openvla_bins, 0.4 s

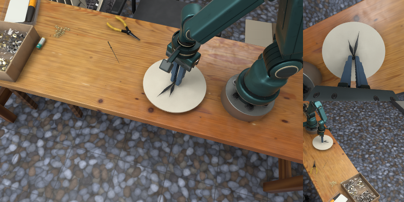R 76 -66 637, -4 46 89, -74 -61 28, 9. Camera 1293, 4 -46 -89

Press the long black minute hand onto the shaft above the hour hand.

127 129 128 128 128 128 26
